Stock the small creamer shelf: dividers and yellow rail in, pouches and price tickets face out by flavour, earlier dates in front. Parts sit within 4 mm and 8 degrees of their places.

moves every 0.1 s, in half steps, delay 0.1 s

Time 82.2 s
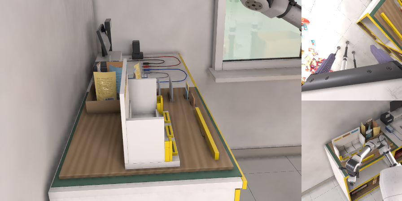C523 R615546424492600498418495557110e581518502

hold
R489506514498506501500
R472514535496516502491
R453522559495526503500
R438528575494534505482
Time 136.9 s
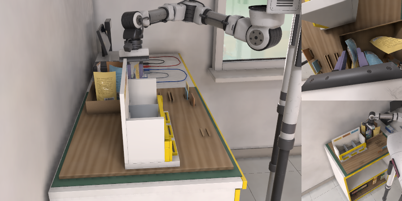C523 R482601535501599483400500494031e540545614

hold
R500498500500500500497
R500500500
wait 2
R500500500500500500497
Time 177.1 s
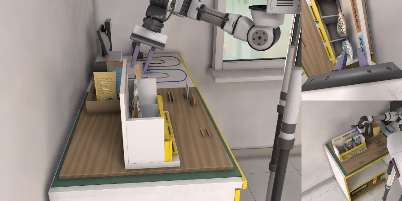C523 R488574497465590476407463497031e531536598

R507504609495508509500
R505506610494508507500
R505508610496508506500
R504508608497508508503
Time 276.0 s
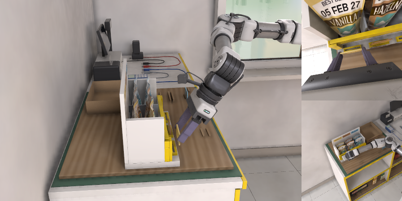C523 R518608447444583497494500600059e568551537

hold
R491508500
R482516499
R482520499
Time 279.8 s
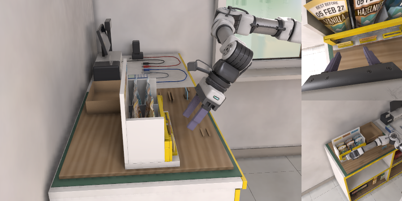C523 R526601457444583496493500600069e568546547

R527490611
R525494612
R524498614499500498500
R523500615
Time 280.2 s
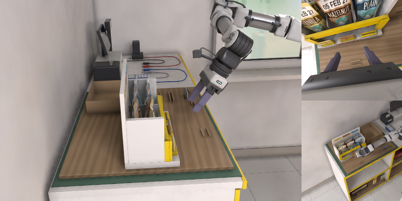C523 R531599480444583497494500600072e570542569

R522502613
R520504614
R519506612e555490605
R519506612502500499503
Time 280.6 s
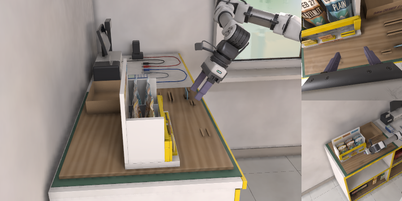C523 R535600503444583496494500600072e577540592

R517508613
R517510613
R515512612
R515514612
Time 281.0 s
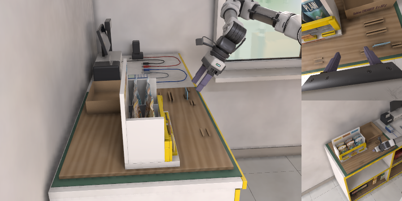C523 R539601527444583497494500600075e592540614

R512518611
R509522606
R505528582
R499530555
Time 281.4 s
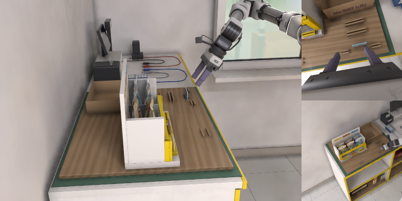C523 R541605550444583497494499600075e611543631

R497520528
R498508510
hold
hold
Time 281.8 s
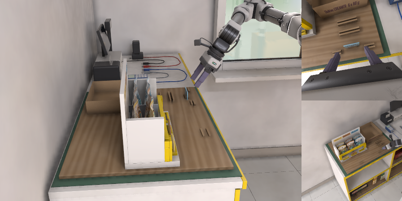C523 R541609555444583497494499600075e618546635

R487518500500500500496
R476538500500500500494
R473544499
R476538500
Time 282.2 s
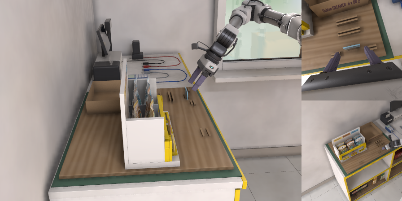C523 R537614555444583497494499600069e616548634

R479532499
R482528499e487510495
R488516499
hold
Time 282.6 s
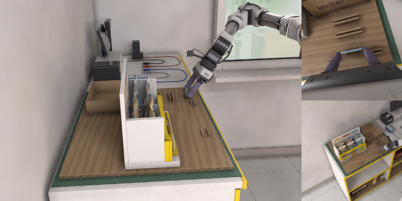C523 R533620554444583497494499600069e611553632

hold
R501500502498500501492
hold
R500500500
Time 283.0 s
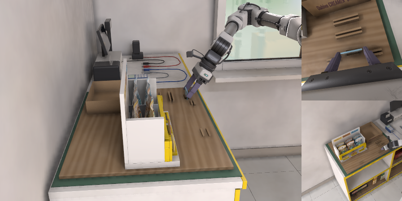C523 R533620554444583497494500600069e612553633

hold
hold
R500500500500500500492
hold
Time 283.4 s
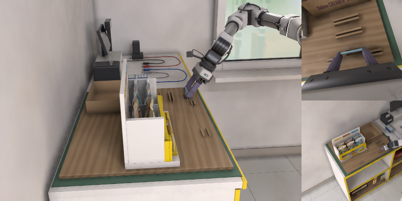C523 R533620554444582496494500600060e612553633

hold
hold
R500500500500500500492
hold
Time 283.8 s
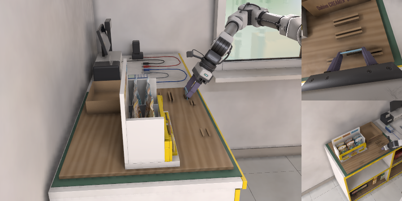C523 R533620554444582496494500600059e612553633

hold
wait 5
R500484500
R499468498
R496456486
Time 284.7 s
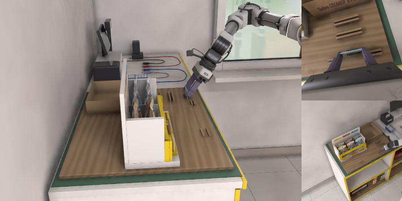C523 R533617554444582496494500600059e612551633

R490454469
R482460442
R476470419
R473478404
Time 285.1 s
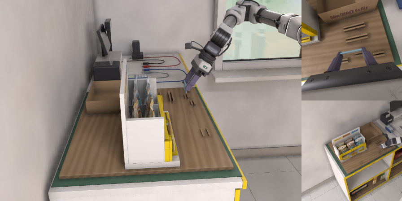C523 R531610546444583496494500600059e607548629

R471484403e420488427
R470488402
R470490402
R470494402
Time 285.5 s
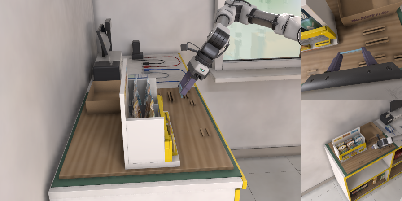C523 R525606525444583497494500600059e591546614

R470496402
R469500404
R469504409
R472510429
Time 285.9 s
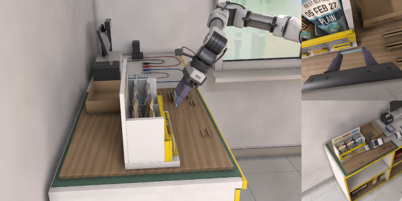C523 R518606505444583497494500600059e578547596

R475514452
R485510478
hold
R500500500
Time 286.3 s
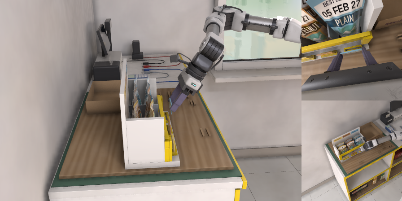C523 R514608496444583496494500600059e572549585

hold
R498502501
R489508501
R483514501
R482518499
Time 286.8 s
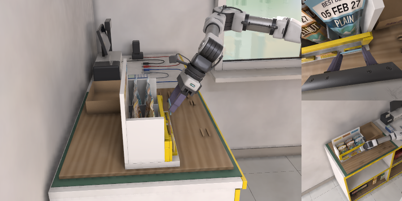C523 R513609496444583496494500600059e572550585

R487520500
R493518499
R498518501
R500518500
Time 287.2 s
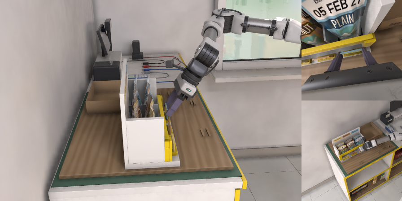C523 R511613496444583496494500600059e572552584

R500516500
R500510500
hold
hold
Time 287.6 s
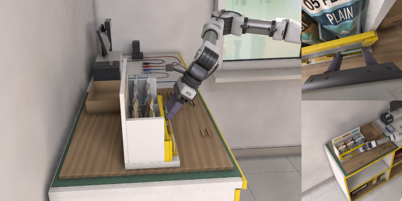C523 R511616496444583496494500600059e571554584

R502500499502500499510
hold
R500498500500500500500
hold
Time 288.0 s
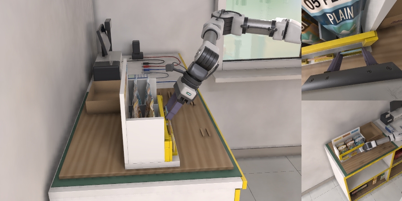C523 R511616496444583497494500600059e571554584

hold
R500500500
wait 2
R513482500
R526462499500500500503
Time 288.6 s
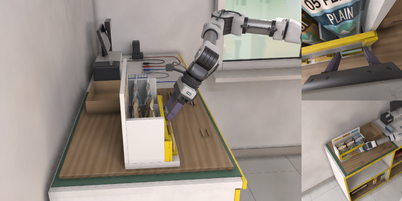C523 R511615496444583497494500600069e571554584

R531448496e506464504
R529446491501500502513e505460497
R521436470500500504500
R516426449499500507524
